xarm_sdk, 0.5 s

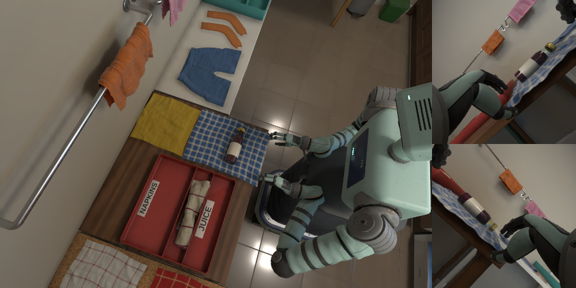R 360 -88 31, 70 0 -71, 71 0 70, 42, tips 13 12 104, 18 67 105, 3 67 105. L 360 106 29, 70 0 -71, -71 -1 -70, 41, tips 12 -13 104, 18 -67 105, 3 -66 105. Base. Camera 559 425 1024, 4 -38 -92, -95 -31 8
right.set_servo_cartesian([360.3, -87.9, 30.5, 135.3, 0.0, 90.1])
right.set_gripper_position(446)
right.move_thumb(12.9, 12.0, 104.5)
right.move_index(17.9, 66.7, 105.1)
right.move_middle(3.1, 66.9, 105.2)
left.set_servo_cartesian([360.4, 106.4, 28.8, -135.3, -0.3, -89.9])
left.set_gripper_position(437)
left.move_thumb(12.3, -12.5, 104.0)
left.move_index(17.9, -66.8, 105.2)
left.move_middle(3.2, -66.3, 105.1)
base.move(0.0, 0.0, 0.0)

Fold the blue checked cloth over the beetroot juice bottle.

right.set_servo_cartesian([369.4, -87.5, 14.7, 135.3, 0.0, 90.1])
right.set_gripper_position(444)
right.move_thumb(13.0, 11.9, 104.5)
right.move_index(17.8, 67.0, 105.1)
right.move_middle(3.2, 66.3, 105.2)
left.set_servo_cartesian([370.3, 106.3, 11.4, -135.3, -0.3, -89.9])
left.set_gripper_position(438)
left.move_thumb(12.5, -12.2, 104.1)
left.move_index(17.8, -67.0, 105.2)
left.move_middle(3.2, -66.5, 105.1)
